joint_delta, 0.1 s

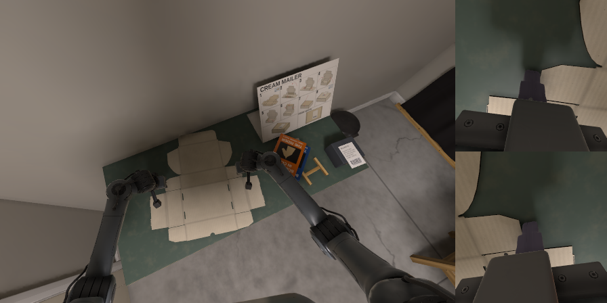R joints 14 12 -29 77 -47 -71 69, 458 -124 14, 13 0 -99, 6 -100 0, 0. L joints 4 21 -10 83 -55 -66 68, 436 278 14, 14 1 -99, 6 -100 0, 0. Torso joints 757. Base. Head -8 68. Camera 216 -8 885, 37 -5 -93, -14 -99 0

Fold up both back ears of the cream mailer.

R501501493498508505500501 L499500494500508502499500 T499 B500500500
